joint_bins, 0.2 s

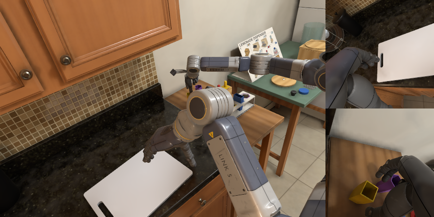R joints 29 81 -76 43 39 -83 75, 687 -376 123, -1 1 -100, 48 -87 -2, 59, tips 16 10 125, 24 84 126, 7 83 125, -10 40 66, -21 39 59. L joints 58 93 -51 99 75 -98 35, 497 275 336, 0 0 -100, -100 0 0, 96, tips 15 12 123, 21 -106 124, 4 -106 125, -13 -107 122, -28 -104 102. Torso joints 622. Base. Camera 291 616 795, 42 -69 -59, -90 -42 -15

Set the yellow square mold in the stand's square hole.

124 128 129 119 127 132 127 157 128 128 128 128 128 128 128 128 128 128 128 128 128 128 128 128 128 128 128 128 128 128 255 128 128 128 128 128 128 128 128 128 128 128 128 128 128 128 128 128 128 128
